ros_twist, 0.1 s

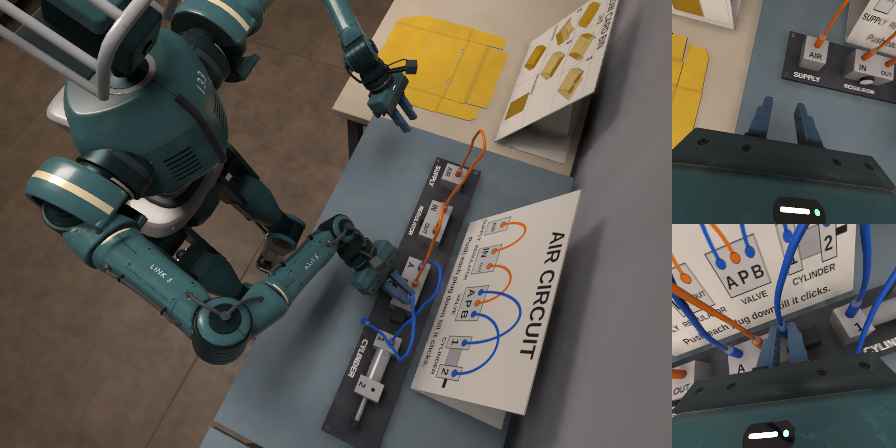R 584 -56 929, 81 -13 -57, -17 -99 -1, 12. L 436 347 971, 61 -1 -79, -1 -100 0, 32. Base. Camera 604 -342 1836, -22 38 -90, 91 41 -5

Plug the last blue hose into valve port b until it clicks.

right_twist: {linear: {x: 0.001, y: 0.000, z: -0.033}, angular: {x: 0.00, y: 0.00, z: 0.00}}
right_gripper: {position: 0.000}
left_twist: {linear: {x: 0.000, y: 0.000, z: 0.000}, angular: {x: 0.00, y: 0.00, z: 0.00}}
left_gripper: {position: 0.032}
cmd_vel: {linear: {x: 0.000, y: 0.000}, angular: {z: 0.00}}
